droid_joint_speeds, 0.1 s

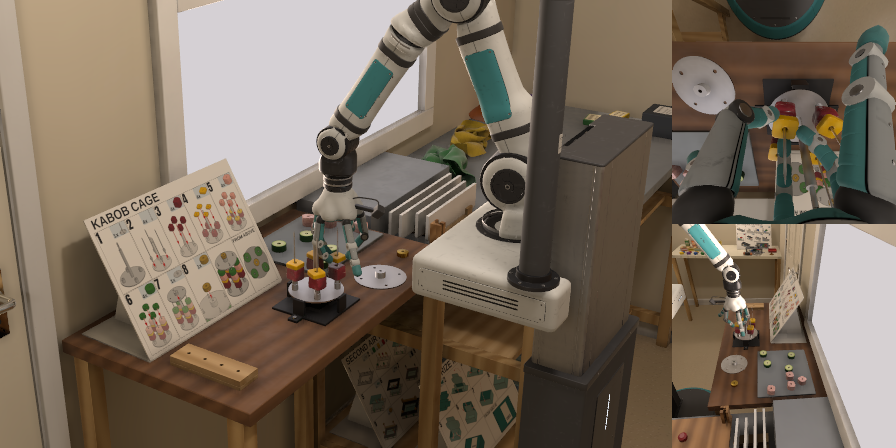R joints -7 14 133 0 33 -29, 432 49 982, 0 0 -100, 81 59 0, 31, tips 0 -23 147, 105 -33 137, 14 19 147, -14 20 147, -108 -35 133. Torso joints 754. Base. Camera -640 1687 1918, 50 -76 -41, -84 -55 0

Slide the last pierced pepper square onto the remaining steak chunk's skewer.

[0.01, 0.07, 0.01, 0.00, -0.08, -0.01, 0.90, 0.000, 0.000, 0.000, 0.000, 0.000, 0.000, 0.000, 0.000, 0.000, 0.000, 0.000, 0.000, 0.000, 0.000, 0.000, 0.000, 0.000, 0.000, 0.00]
